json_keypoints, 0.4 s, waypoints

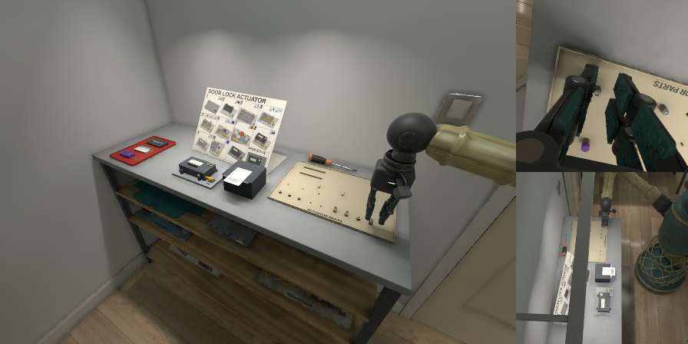R 502 -412 74, 1 0 -100, 63 78 1, 21. Base. Camera 138 -19 490, 82 -14 -55, -17 -98 0
{"arm": {"points": [501.3, -412.0, 193.8, 489.4, -427.6, 73.6, 515.2, -395.9, 73.9]}, "base": [0.0, 0.0, 0.000]}

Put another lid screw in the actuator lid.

{"arm": {"points": [501.6, -410.3, 153.1, 489.4, -426.8, 33.1, 515.2, -395.1, 33.1]}, "base": [-0.1, 0.0, -0.001]}
